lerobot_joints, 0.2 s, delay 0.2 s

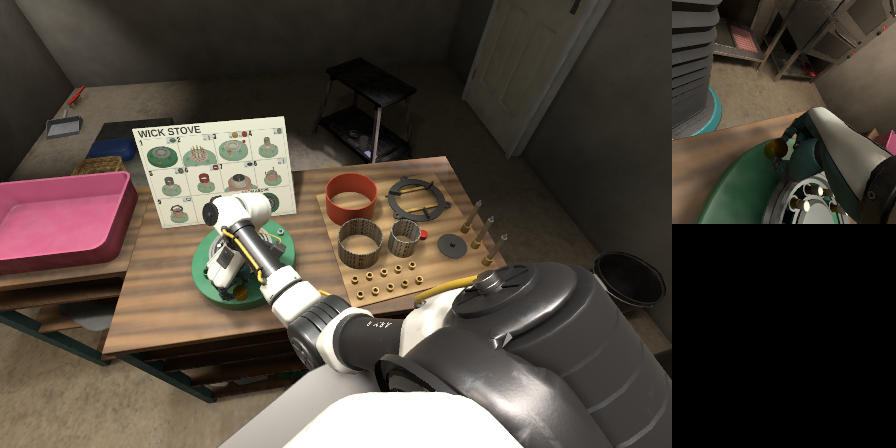R joints 27 -8 73 30 -103 -92, 468 -76 83, 2 -1 -100, -19 98 -2, 13, tips 14 28 124, 16 67 125, 7 45 70, -10 42 62, -21 41 56. Torso joints 459. Base. Head -39 52. Camera 52 -49 775, 48 -39 -79, -62 -78 0
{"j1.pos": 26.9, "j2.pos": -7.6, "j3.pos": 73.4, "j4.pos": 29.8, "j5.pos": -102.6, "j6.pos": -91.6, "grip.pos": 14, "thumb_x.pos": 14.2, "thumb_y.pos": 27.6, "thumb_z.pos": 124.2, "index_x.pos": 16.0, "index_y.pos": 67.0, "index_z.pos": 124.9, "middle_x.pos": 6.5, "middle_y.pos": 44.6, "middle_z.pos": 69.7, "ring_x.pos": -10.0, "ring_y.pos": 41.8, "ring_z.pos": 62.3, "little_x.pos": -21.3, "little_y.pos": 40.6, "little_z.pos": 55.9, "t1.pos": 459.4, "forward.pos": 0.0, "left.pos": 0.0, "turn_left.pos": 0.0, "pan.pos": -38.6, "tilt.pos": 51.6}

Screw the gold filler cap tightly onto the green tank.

{"j1.pos": 26.8, "j2.pos": -7.7, "j3.pos": 73.7, "j4.pos": 29.7, "j5.pos": -102.8, "j6.pos": -91.4, "grip.pos": 21, "thumb_x.pos": 16.1, "thumb_y.pos": 22.0, "thumb_z.pos": 124.2, "index_x.pos": 14.3, "index_y.pos": 71.0, "index_z.pos": 124.8, "middle_x.pos": 6.5, "middle_y.pos": 44.6, "middle_z.pos": 69.0, "ring_x.pos": -10.0, "ring_y.pos": 41.8, "ring_z.pos": 62.5, "little_x.pos": -21.0, "little_y.pos": 40.6, "little_z.pos": 55.9, "t1.pos": 459.4, "forward.pos": -0.1, "left.pos": -0.1, "turn_left.pos": 0.0, "pan.pos": -38.5, "tilt.pos": 51.6}
